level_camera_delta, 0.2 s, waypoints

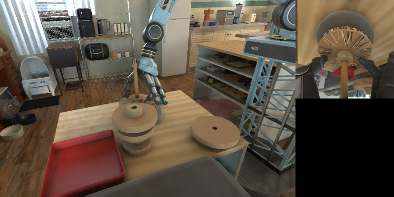R -56 334 659, -27 90 -35, 78 0 -62, 94, tips 0 -65 176, 30 125 157, 0 52 178, -30 124 157. Base. Camera 431, -1 46 89, 100 3 0

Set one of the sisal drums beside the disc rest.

R500500500500500500488t500510500i500499500m500496500r500500500 B500500500
